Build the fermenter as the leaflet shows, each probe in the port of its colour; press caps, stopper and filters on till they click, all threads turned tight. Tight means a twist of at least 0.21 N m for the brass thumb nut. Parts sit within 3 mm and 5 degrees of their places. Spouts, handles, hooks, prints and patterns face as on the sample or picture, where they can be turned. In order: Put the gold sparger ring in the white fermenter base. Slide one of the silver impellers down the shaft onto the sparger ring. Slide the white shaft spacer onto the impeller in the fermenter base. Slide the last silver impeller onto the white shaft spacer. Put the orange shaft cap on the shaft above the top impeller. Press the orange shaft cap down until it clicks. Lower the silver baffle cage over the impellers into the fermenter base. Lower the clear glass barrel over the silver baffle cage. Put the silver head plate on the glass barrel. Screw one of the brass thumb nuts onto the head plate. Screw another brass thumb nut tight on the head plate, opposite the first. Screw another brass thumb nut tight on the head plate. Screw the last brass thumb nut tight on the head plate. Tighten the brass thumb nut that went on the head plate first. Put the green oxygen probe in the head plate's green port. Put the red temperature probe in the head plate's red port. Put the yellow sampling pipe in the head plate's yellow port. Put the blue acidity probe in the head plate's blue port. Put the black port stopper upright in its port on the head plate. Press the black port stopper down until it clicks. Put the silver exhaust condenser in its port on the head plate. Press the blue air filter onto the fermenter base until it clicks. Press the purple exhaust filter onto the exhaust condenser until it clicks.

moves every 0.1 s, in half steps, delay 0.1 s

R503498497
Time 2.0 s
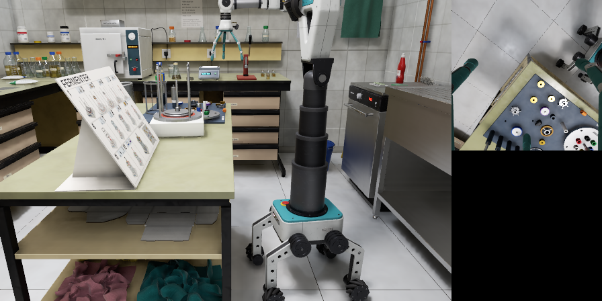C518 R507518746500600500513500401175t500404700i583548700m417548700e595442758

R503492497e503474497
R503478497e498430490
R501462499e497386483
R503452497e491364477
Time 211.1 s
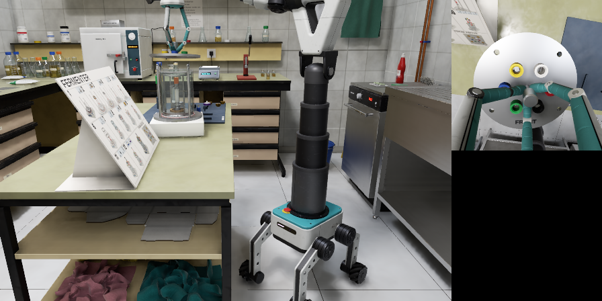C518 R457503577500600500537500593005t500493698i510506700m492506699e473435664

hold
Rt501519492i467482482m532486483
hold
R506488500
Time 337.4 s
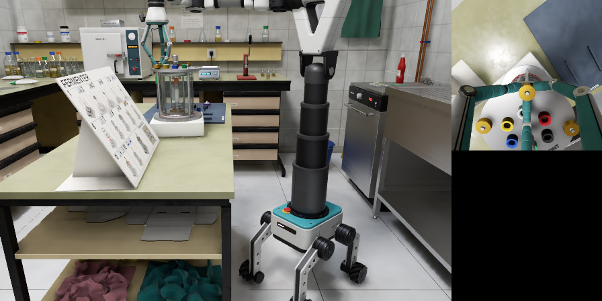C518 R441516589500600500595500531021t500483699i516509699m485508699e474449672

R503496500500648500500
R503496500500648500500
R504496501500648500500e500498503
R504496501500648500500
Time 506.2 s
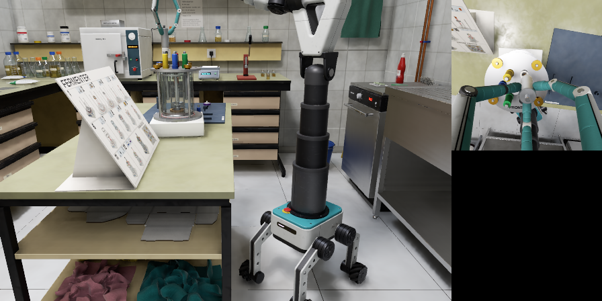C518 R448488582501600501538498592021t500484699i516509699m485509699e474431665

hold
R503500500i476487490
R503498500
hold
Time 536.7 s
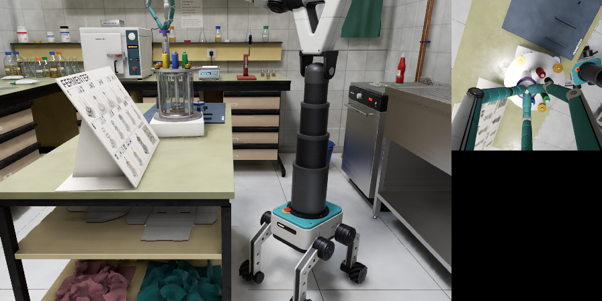C518 R448483581500600504599500487002t500492699i507504699m494504699e475426662

hold
R506496500
hold
hold
R504502499497500500500
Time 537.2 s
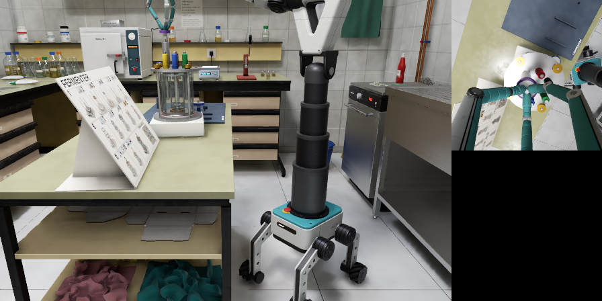C518 R448483582500600504599500487002t500492699i507504699m494504699e475426663

R504506499496500499500
hold
R504504499
R504502499
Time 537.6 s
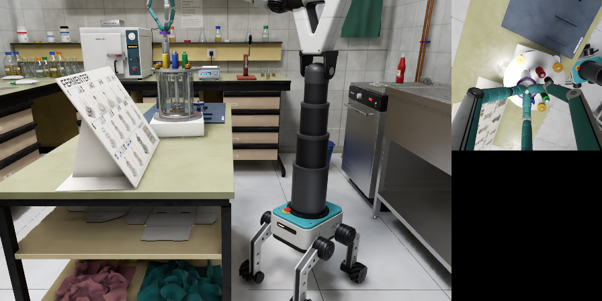C518 R448484582501600502599499487002t500492699i507504699m494504699e475427663

R504504499
R504508501
R504510501
R503510500
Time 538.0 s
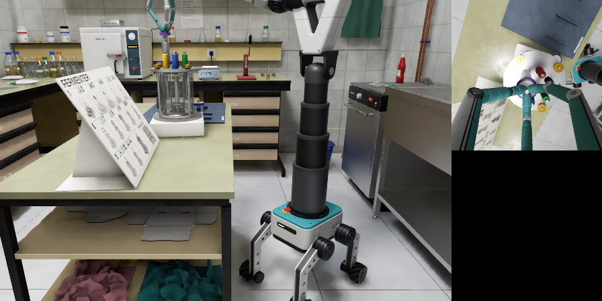C518 R448485581501600502599499487002t500492699i507504699m494504699e475427664

R504508499
hold
R503502500
Rt500515495i480487490
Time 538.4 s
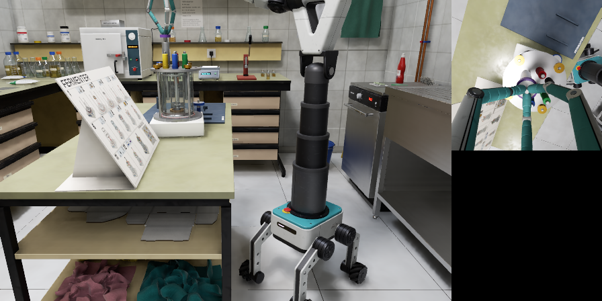C518 R449487581501600502599499487002t500492699i507504699m494504699e474428664

hold
hold
R503504500t500518493i477486488m523486488
R506510500m523485488
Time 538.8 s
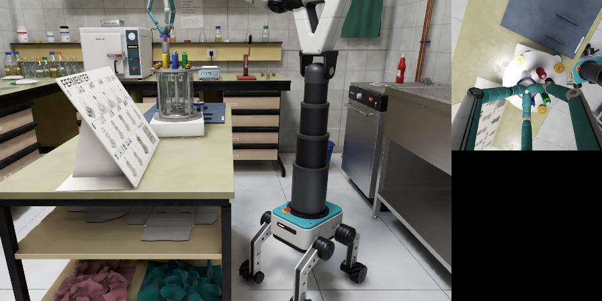C518 R448487581501600502599499487002t500492699i507503699m494503699e474428664

R506518500
R506520500
R503524500
R503530500
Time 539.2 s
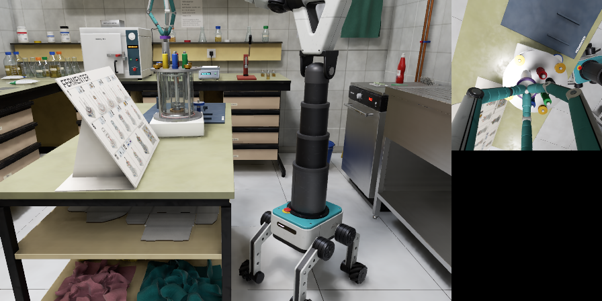C518 R449488581500600501599500487002t500492699i507503699m495503699e474429664

Rt500520492i476487488m524486488
R501530501
hold
hold
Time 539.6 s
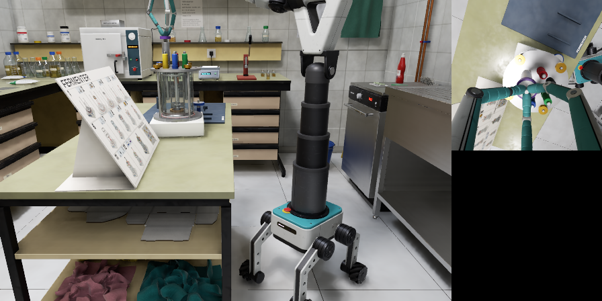C518 R449488581500600501599500487002t500492698i507503698m495503698e474429664

R501518501
R501508501t500515495i482490492m518490492
R501502501t500505499i494497498m506496498
R504496501t500499500i501500500m499500500
